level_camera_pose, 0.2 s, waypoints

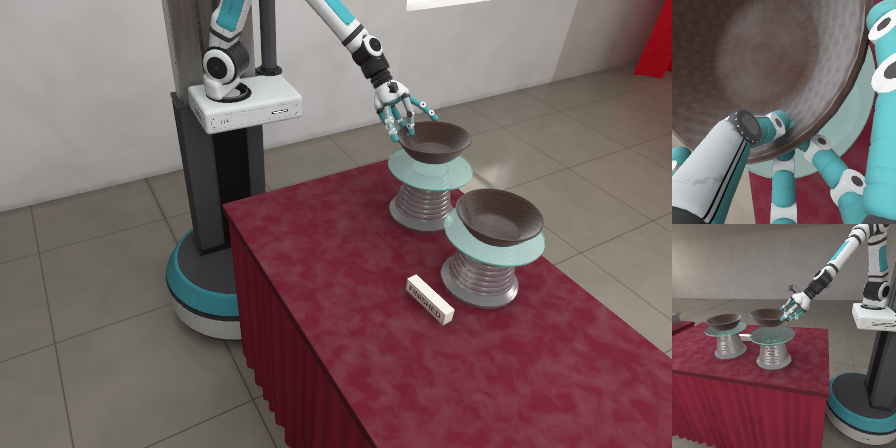R 237 693 1285, 50 70 -51, -49 71 50, 1, tips 0 -6 146, 89 -29 145, 6 8 146, -6 8 146, -89 -29 145. Base. Camera 945, 3 63 78, 100 -5 0
R559673571550570449451571550001t500500500i500500500m500500500r500500500l500500500 B500500500

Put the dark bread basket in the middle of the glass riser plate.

R560677575552570451449571548025t500530476m485477479r516475477
